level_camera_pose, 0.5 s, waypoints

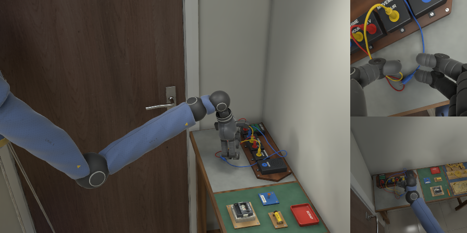R 200 1028 1333, 27 96 12, -32 21 -92, 20, tips 0 -22 158, 15 21 160, -15 21 160. Base. Camera 1092, -2 54 84, 100 4 0
R550757583527596512468521408020t500500500i500500500m500500500 B500500500

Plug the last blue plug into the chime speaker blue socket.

R543761585500600500428500430020t500499500m500501500
